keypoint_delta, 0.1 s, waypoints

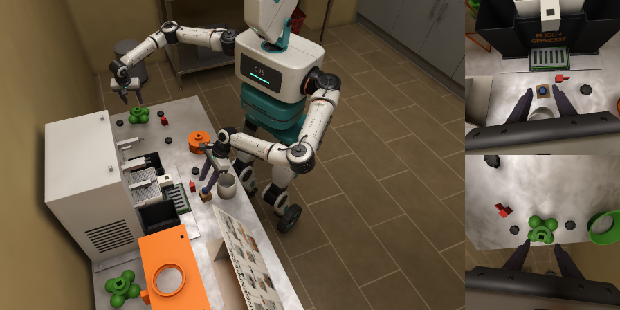R -509 1052 1292, -3 95 30, -100 0 -9, 64. L -114 1089 799, -37 91 -20, -46 0 89, 52. Base. Camera 1190, 0 75 66, 100 0 0

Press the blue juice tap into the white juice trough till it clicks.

R500500501500500496500499498 L496533496499500500499500500 B500500500
